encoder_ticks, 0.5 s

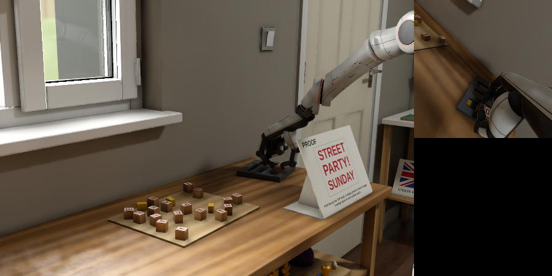R joints 40 30 92 28 43 -77, 630 -351 777, -3 3 -100, 100 -2 -3, 7, tips 25 46 155, 26 85 157, 9 64 89, -14 61 79, -31 60 72. Torso joints 349. Base. Camera 179 1162 1218, 42 -88 -21, -90 -43 1
2507,2392,3091,2371,2536,1170,7,25,46,155,26,85,157,9,64,89,-14,61,79,-31,60,72,349,0,0,2048

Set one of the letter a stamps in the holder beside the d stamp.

2507,2393,3090,2369,2537,1171,10,25,44,155,26,88,157,9,63,89,-14,61,80,-31,59,73,349,0,0,2048
